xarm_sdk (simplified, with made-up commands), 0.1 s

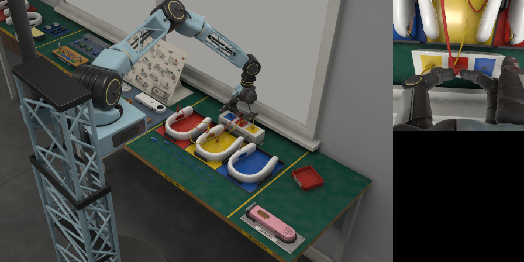R 814 -14 82, -13 -2 -99, -4 100 -2, 8, tips 0 -18 158, 30 106 172, 0 13 160, -30 95 176. Base. Camera -637 -1230 1489, 54 57 -62, 73 -68 0
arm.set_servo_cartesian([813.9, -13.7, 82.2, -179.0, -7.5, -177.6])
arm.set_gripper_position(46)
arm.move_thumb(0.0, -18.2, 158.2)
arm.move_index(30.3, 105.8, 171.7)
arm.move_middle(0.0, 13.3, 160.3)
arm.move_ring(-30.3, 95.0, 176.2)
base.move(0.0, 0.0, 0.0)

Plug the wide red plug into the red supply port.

arm.set_servo_cartesian([813.3, -14.3, 74.6, -179.0, -7.6, -177.6])
arm.set_gripper_position(0)
arm.move_thumb(0.0, -6.2, 151.6)
arm.move_index(30.3, 108.8, 169.4)
arm.move_middle(0.0, -5.7, 149.6)
base.move(0.2, 0.0, 0.0)
